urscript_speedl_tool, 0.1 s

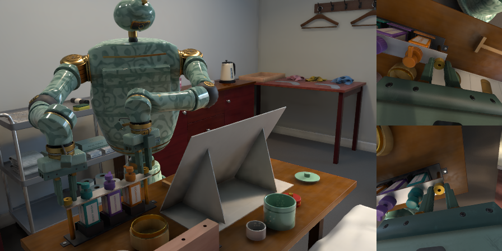R -338 405 787, -2 100 -1, -75 -2 -66, 24. L -154 401 967, 1 100 0, 66 -1 75, 24. Base. Camera 534, -1 27 96, 100 4 0

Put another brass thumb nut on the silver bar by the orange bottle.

speedl(in_tool([0.000, 0.000, 0.000, 0.00, 0.00, 0.00]), a=5) # right
rq_move(212) # right
speedl(in_tool([0.000, 0.000, 0.000, 0.00, 0.00, 0.00]), a=5) # left
rq_move(212) # left
set_base([0.000, 0.000, 0.00])
